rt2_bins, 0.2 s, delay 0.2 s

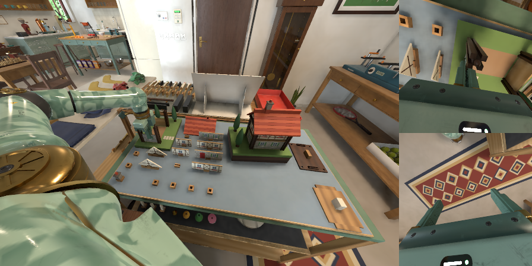R 229 -489 244, 1 -1 -100, 95 33 0, 110. L 361 561 77, 1 0 -100, 85 53 0, 3. Base. Head 39 42. Camera 139 53 538, 58 47 -67, 63 -77 0

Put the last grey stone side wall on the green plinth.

0 128 128 128 128 128 128 0 128 128 128 128 127 129 216 128 128 128 128 128
